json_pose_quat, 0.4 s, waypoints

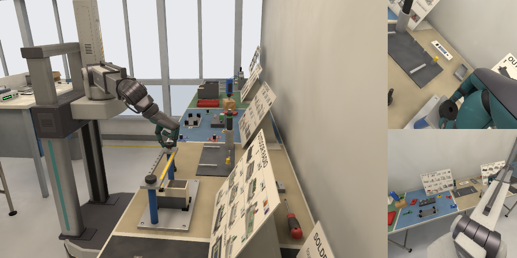R 533 -502 173, 0 0 -100, 98 18 0, 10, tips 16 23 122, 16 65 123, 7 32 70, -8 28 64, -17 31 56. Base. Camera 771 -1476 587, -14 93 -34, 99 14 -3
{"arm": {"position": [0.533, -0.502, 0.173], "rotation": [0.001, -0.641, -0.768, 0.002], "gripper": 0.010, "thumb": [0.016, 0.023, 0.122], "index": [0.016, 0.065, 0.123], "middle": [0.007, 0.032, 0.070], "ring": [-0.008, 0.028, 0.064], "little": [-0.017, 0.031, 0.056]}, "base": [0.000, 0.000, 0.000]}

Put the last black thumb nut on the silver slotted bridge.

{"arm": {"position": [0.533, -0.503, 0.173], "rotation": [0.003, -0.831, -0.556, 0.000], "gripper": 0.000, "thumb": [0.016, 0.037, 0.118], "index": [0.017, 0.055, 0.120], "middle": [0.007, 0.032, 0.071], "ring": [-0.008, 0.028, 0.063], "little": [-0.016, 0.031, 0.057]}}
